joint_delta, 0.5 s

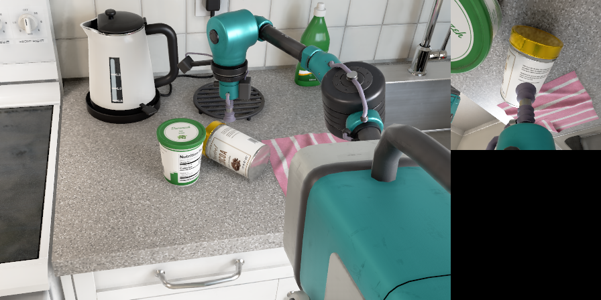R joints -48 124 56 38 -72 94 -47, 482 -502 114, -7 0 -100, 43 -90 -3, 40. Torso joints 437. Camera 40 244 685, 41 -69 -60, -84 -54 5

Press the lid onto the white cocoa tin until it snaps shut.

R425544493407539492462460
